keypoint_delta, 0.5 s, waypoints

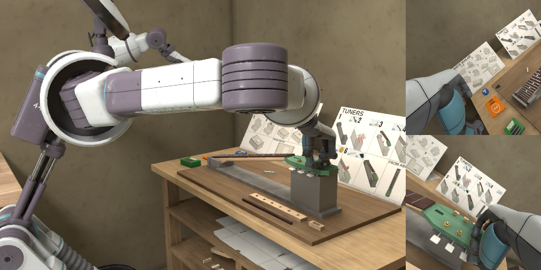R 343 398 1219, 6 100 3, 84 -7 53, 0, tips 25 44 133, 30 71 136, 9 54 89. L -82 215 1880, 1 100 0, -94 0 -35, 42, tips 22 -16 147, 21 -101 148, 9 -55 93. Base. Camera 566, -1 23 97, 100 4 0

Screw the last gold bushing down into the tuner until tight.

R497499503498501501503501490t501516492i501484491m500500494 L500500500t499499500i500500500m500500499 B500500500
